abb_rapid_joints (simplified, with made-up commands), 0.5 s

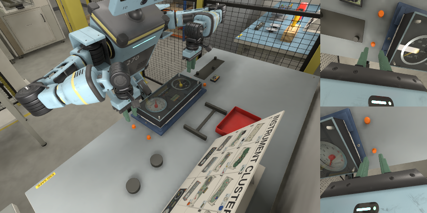R joints 113 74 -71 128 -85 99 -126, 398 -333 62, 0 1 -100, 0 -100 -1, 30. L joints 129 37 -88 125 98 -91 89, 396 121 64, 0 -1 -100, 1 -100 1, 30. Torso joints 344. Base. Camera 848 -611 596, -51 51 -69, 75 65 -6
T_ROB_R: MoveAbsJ [113.0,73.6,-71.3,127.6,-85.0,99.1,-125.9], v10, fine, tool0;
T_ROB_R: g_MoveTo 29.8;
T_ROB_L: MoveAbsJ [128.6,37.2,-88.5,125.0,98.0,-90.8,88.6], v10, fine, tool0;
T_ROB_L: g_MoveTo 30.4;
Set_torso [343.8];
Set_base [0.0,0.0,0.0];

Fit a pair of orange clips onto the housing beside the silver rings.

T_ROB_R: MoveAbsJ [111.8,73.6,-72.0,128.0,-86.8,98.3,-125.8], v30, fine, tool0;
T_ROB_L: MoveAbsJ [127.7,37.2,-89.3,125.4,96.6,-90.4,89.0], v30, fine, tool0;
